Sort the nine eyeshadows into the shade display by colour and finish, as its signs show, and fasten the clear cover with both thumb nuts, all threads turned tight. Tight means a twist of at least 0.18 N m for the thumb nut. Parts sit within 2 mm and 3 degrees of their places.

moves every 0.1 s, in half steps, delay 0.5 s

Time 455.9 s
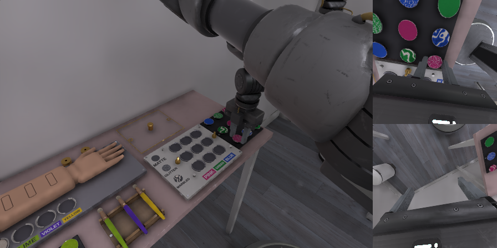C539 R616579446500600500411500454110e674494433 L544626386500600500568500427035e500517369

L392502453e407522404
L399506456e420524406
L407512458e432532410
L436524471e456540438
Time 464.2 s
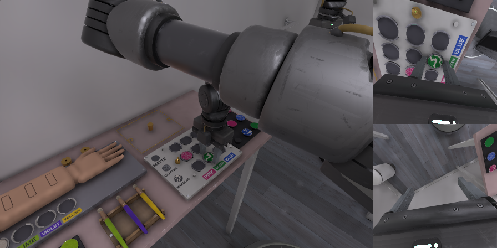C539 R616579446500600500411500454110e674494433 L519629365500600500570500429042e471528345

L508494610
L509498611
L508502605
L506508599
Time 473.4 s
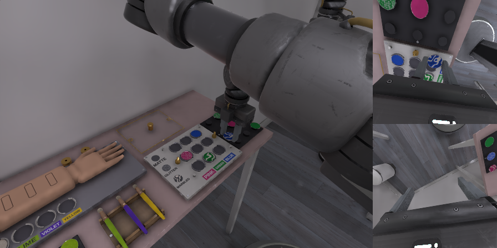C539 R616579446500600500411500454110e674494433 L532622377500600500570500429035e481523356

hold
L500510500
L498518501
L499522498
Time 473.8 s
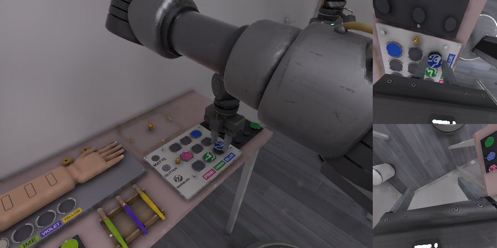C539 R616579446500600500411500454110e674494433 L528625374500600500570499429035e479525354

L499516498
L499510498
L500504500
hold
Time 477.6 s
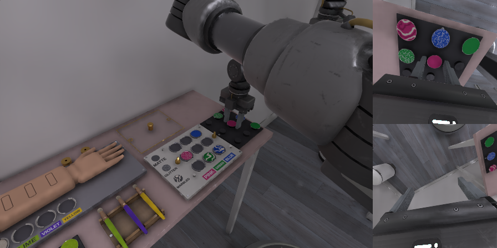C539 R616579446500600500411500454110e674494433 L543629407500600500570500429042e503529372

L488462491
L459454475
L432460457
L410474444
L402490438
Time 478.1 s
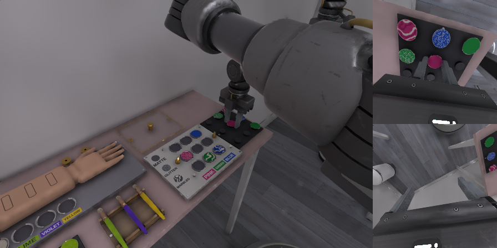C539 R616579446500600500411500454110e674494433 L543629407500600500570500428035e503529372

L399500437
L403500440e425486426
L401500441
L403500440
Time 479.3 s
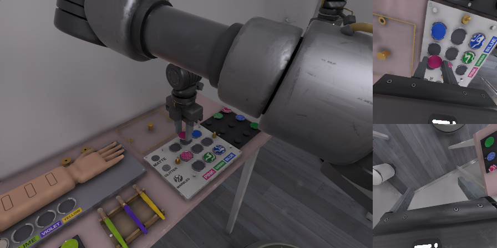C539 R616579446500600500411500454110e674494433 L495622377501600501570500429035e464522334

hold
L500508500
L500518500
L500522500
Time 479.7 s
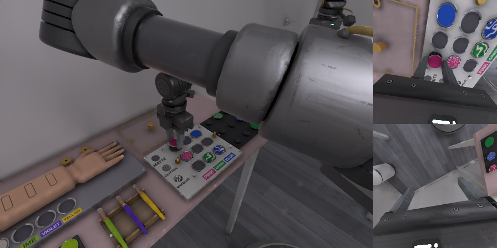C539 R616579446500600500411500454110e674494433 L492625376500600500570500428035e463523333

L500516500
L500510500
hold
hold
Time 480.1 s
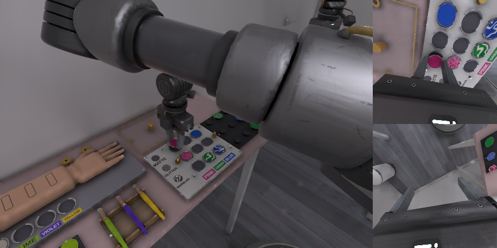C539 R616579446500600500411500454110e674494433 L492627375500600500570500428035e463525333

L500500500500500500508
hold
hold
hold
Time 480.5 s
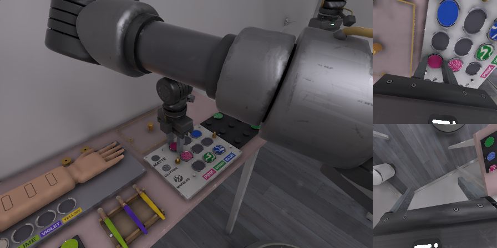C539 R616579446500600500411500454110e674494433 L492629375500600500570500428035e464526334

L503490501
L506472506
L520458521
L541454545e528466542
L561464566e549472569
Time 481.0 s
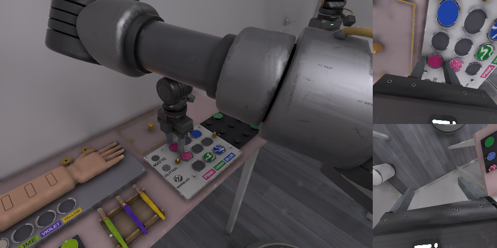C539 R616579446500600500411500454110e674494433 L492629376500600500570500428043e464526334

L572482580
L577496584
L577500584
L577500584
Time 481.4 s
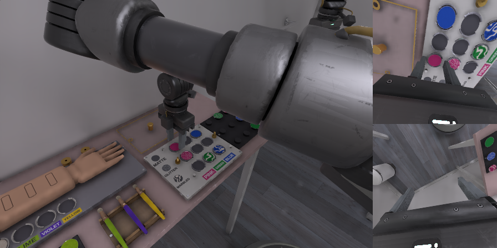C539 R616579446500600500411500454110e674494433 L495623378500600500570500428043e466522337

L577500584
L576502583
L570506577
L559514563
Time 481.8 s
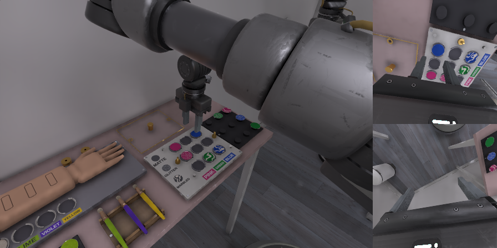C539 R616579446500600500411500454110e674494433 L509620394500600500570500428043e479521354

L538522540502500499500
L518520522
hold
hold
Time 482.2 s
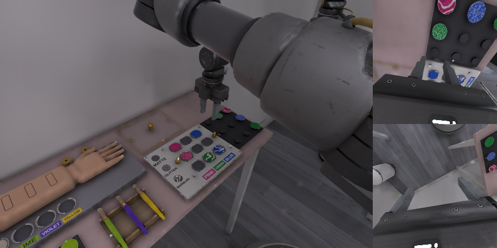C539 R616579446500600500411500454110e674494433 L525620411500600500570500428043e496523368

hold
L502500499
hold
hold
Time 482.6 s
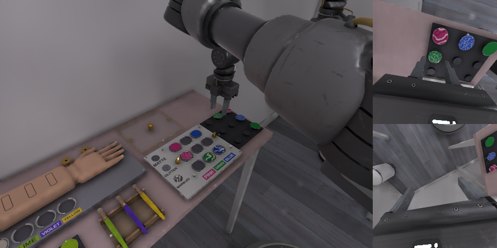C539 R616579446500600500411500454110e674494433 L532624419500600500570500429043e503527372

L500510500
L500522500
L500526500
L500522500
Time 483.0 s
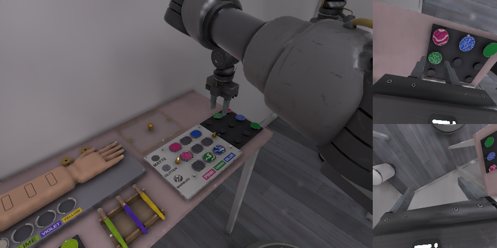C539 R616579446500600500411500454110e674494433 L532624419500600500570500428043e503527372

hold
L500504500
hold
hold
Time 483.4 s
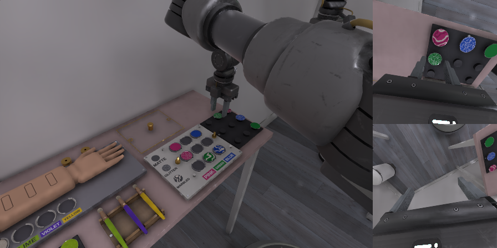C539 R616579446500600500411500454110e674494433 L532627419500600500570500428043e504529372

L502500499500500500490
hold
hold
hold
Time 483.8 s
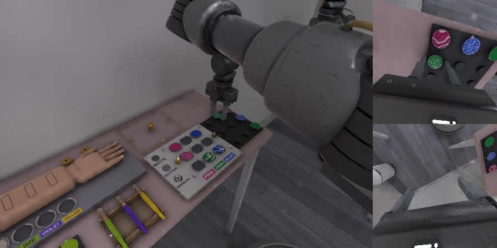C539 R616579446500600500411500454110e674494433 L532629419500600500570500428043e504531372

L500496500
L498484497
L494468490500500500497
L484456470
L474458446e447456467
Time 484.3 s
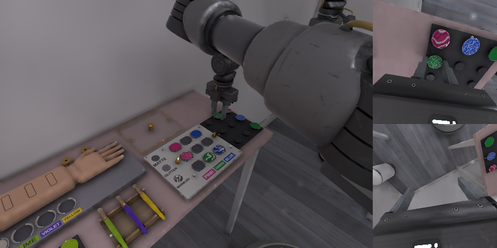C539 R616579446500600500411500454110e674494433 L532629419500600500570500428036e504531372

L462470425
L456488412
L454498409
L454500409
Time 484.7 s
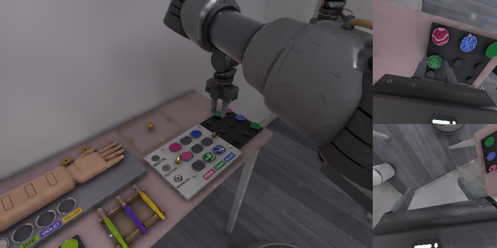C539 R616579446500600500411500454110e674494433 L531624416500600500570500428035e501527371

L454500409
L457502409
L461508416
L464516426
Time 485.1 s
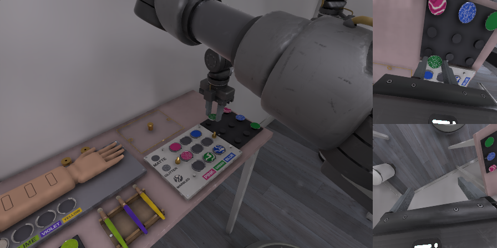C539 R616579446500600500411500454110e674494433 L523620400500600501570500428035e486521360

L476524449
L488526472
L495516491
L499506498
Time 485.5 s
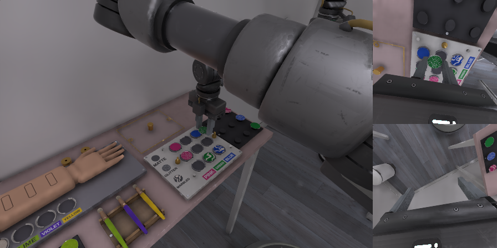C539 R616579446500600500411500454110e674494433 L514621382500600501570501428035e473521347

hold
hold
hold
L500508500
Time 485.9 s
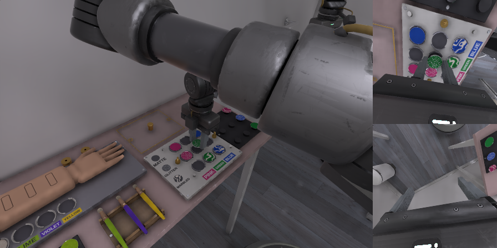C539 R616579446500600500411500454110e674494433 L510625375500600500570500428035e469525342

L500518500
L500522500
L500516500
L500510500
hold
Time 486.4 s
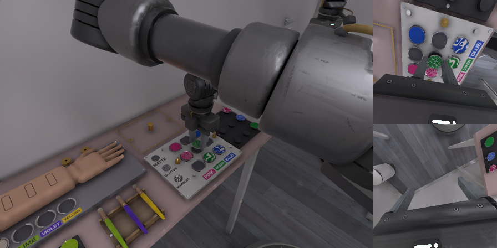C539 R616579446500600500411500454110e674494433 L510625375500600500570500428035e469525342

hold
hold
L500500500500500500507
hold
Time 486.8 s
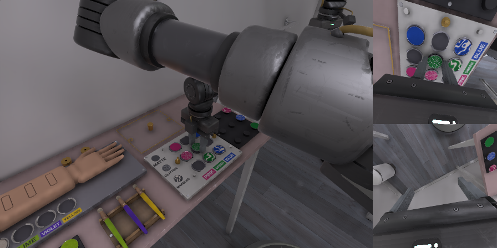C539 R616579446500600500411500454110e674494433 L510629375500600500570500428035e469528343

hold
hold
L502498499
L502484503
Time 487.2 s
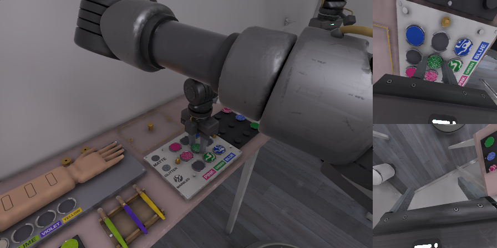C539 R616579446500600500411500454110e674494433 L510629375500600500570500428036e469528343

L506466510e506468506
L519456531
L532458553
L543472575
L549488585
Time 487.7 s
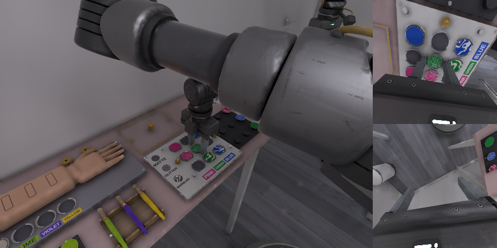C539 R616579446500600500411500454110e674494433 L510628375500600500570500428042e469527343

L552498590
L552500590
L552498590
L554500589
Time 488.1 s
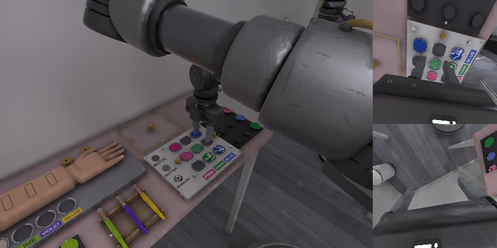C539 R616579446500600500411500454110e674494433 L516620384500600500570500428042e476521350

L554500589
L551502588
L549504585
L542510573
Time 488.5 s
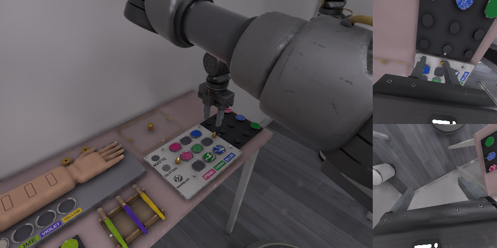C539 R616579446500600500411500454110e674494433 L526620403500600500570500428042e490522363

L529518552
L516522530
L506516513
hold
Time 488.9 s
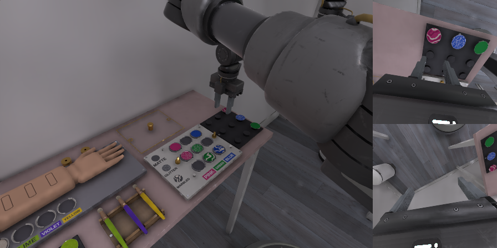C539 R616579446500600500411500454110e674494433 L537621421500600500570500428042e507525374

hold
hold
hold
L500510500
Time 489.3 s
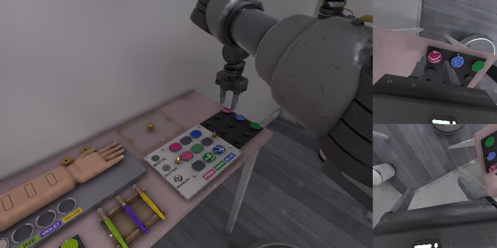C539 R616579446500600500411500454110e674494433 L541624428500600500570500428042e517529378

L501522497
L501526497
L500522500
hold
hold
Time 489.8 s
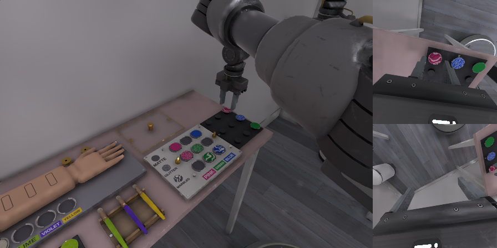C539 R616579446500600500411500454110e674494433 L541624428500600500570500428042e517529378

hold
hold
hold
L500500500500500500490
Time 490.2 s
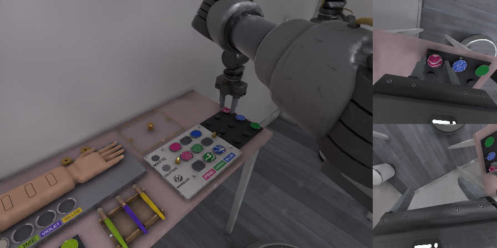C539 R616579446500600500411500454110e674494433 L541629428500600500570500428042e518533378

hold
hold
hold
L500490496
L498474492
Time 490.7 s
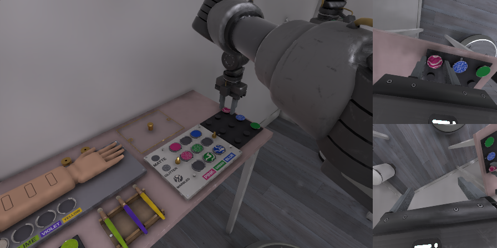C539 R616579446500600500411500454110e674494433 L541629428500600500570500428039e518533378

L488460477
L478456448
L464464421e416456462
L456480405e408466453
L455494399e411486449
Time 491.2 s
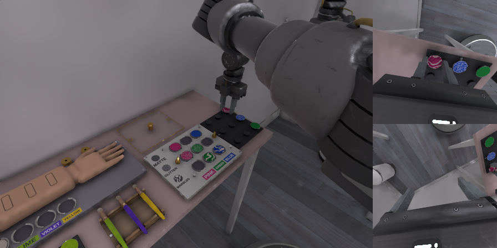C539 R616579446500600500411500454110e674494433 L541628428500600500570500428035e517531378

L457500398e413494445
L457502398
L457500398
L456500396
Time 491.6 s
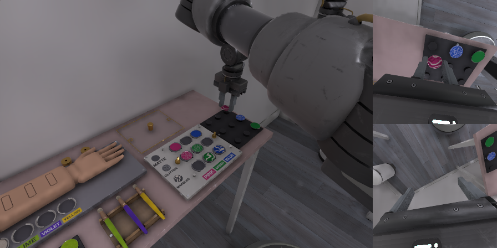C539 R616579446500600500411500454110e674494433 L536620417500600501570501428035e502523371

L455500399
L455500399
L456500400
L459504401e450498432
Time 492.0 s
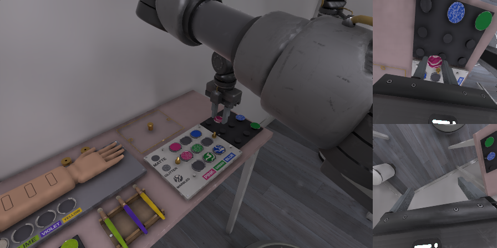C539 R616579446500600500411500454110e674494433 L528620396500600501570501428035e485522359

L460510407
L469518425
L481526453
L491524477
